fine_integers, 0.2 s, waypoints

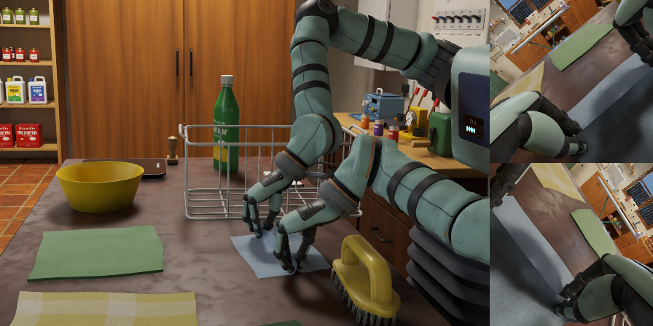R 510 -13 15, 4 -10 -99, 98 18 2, 0, tips 12 30 105, 18 42 105, 3 39 106. L 484 127 15, 4 -15 -99, -100 -9 -3, 0, tips 12 -31 106, 18 -43 106, 3 -43 106. Camera 690 910 370, -16 -96 -24, -99 15 2
50954,-1327,1464,19543,23406,-779,0,1220,3041,10540,1788,4162,10527,265,3940,10604,48368,12699,1464,22558,-20560,2068,0,1224,-3057,10572,1801,-4303,10579,299,-4321,10563

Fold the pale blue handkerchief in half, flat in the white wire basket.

50870,-1305,1569,19606,23301,-711,0,1324,3867,10289,1719,3721,10339,339,3698,10480,48263,12654,1625,22562,-20555,2079,0,1342,-3903,10355,1780,-3837,10388,296,-4080,10570
